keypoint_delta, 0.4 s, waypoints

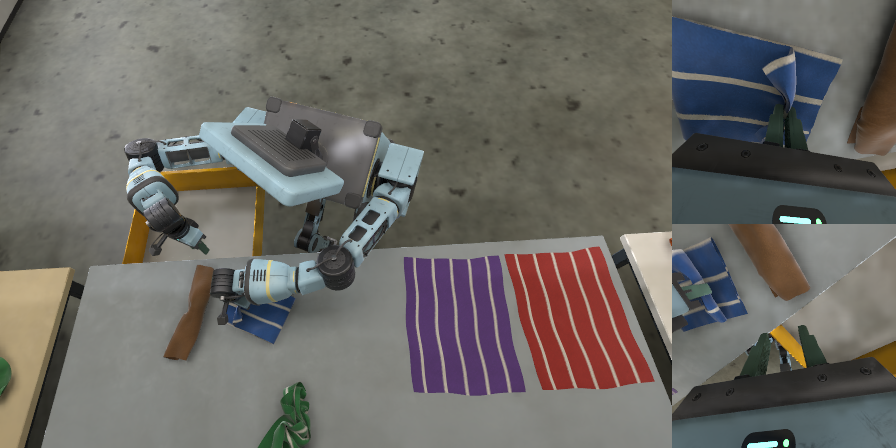R -484 1053 455, 9 99 -4, -90 10 42, 40. L -362 1167 310, -5 100 2, -91 -5 40, 5. Base. Camera 2000, -4 89 45, 100 5 0

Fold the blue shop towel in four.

R500500500 L493508502491499503499501499 B500500500
